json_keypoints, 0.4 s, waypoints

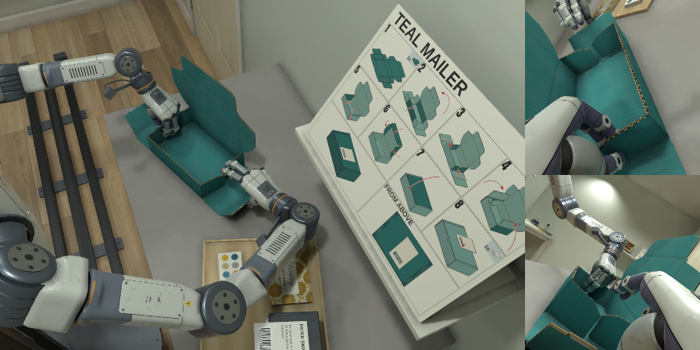R 562 -133 62, -3 70 -71, -3 71 71, 96, tips 15 -13 123, 24 106 124, 6 106 125, -10 40 66, -21 39 59. L 540 173 29, -6 -3 -100, -23 97 -2, 0, tips 15 -41 123, 24 -53 125, 6 -55 125, -10 -43 56, -22 -42 51. Base. Camera 170 -659 1096, 37 41 -83, 74 -67 0
{"right": {"points": [565.1, -217.4, 147.3, 563.8, -173.9, 21.4, 559.8, -91.8, 103.2], "thumb": [14.9, -12.6, 122.8], "index": [23.5, 105.9, 124.0], "middle": [6.3, 106.4, 125.3], "ring": [-9.7, 40.2, 66.0], "little": [-21.3, 39.2, 59.1]}, "left": {"points": [546.9, 176.6, 148.5, 537.9, 182.7, 28.6, 542.5, 163.2, 28.9], "thumb": [15.0, -41.2, 123.5], "index": [24.0, -52.9, 124.8], "middle": [5.6, -54.5, 125.2], "ring": [-10.0, -43.3, 55.5], "little": [-21.9, -41.6, 51.0]}, "base": [0.0, 0.0, 0.000]}

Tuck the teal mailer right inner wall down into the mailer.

{"right": {"points": [566.0, -191.8, 139.3, 564.9, -148.4, 13.3, 561.0, -66.2, 95.0], "thumb": [15.0, -12.6, 122.8], "index": [23.1, 106.0, 124.4], "middle": [6.1, 106.6, 124.6], "ring": [-9.7, 40.2, 65.8], "little": [-21.1, 39.3, 59.1]}, "left": {"points": [547.8, 178.4, 136.5, 535.8, 185.2, 16.9, 540.3, 165.7, 17.0], "thumb": [17.2, -61.0, 114.5], "index": [21.5, -43.0, 120.8], "middle": [5.6, -44.6, 119.9], "ring": [-10.1, -43.5, 55.3], "little": [-21.4, -41.8, 51.3]}}
